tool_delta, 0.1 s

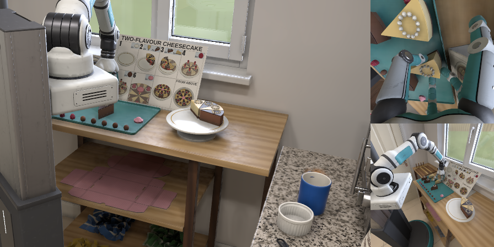R -311 678 1814, -6 98 -20, 100 6 0, 41, tips 0 -29 146, 100 -33 139, 16 22 146, -17 24 147, -100 -33 139. Base. Camera 727, 2 41 91, 100 -6 0

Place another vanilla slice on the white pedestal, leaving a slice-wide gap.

R487506465499500495485t500504498i498501501m499498499r501498499l503501502 B500500500
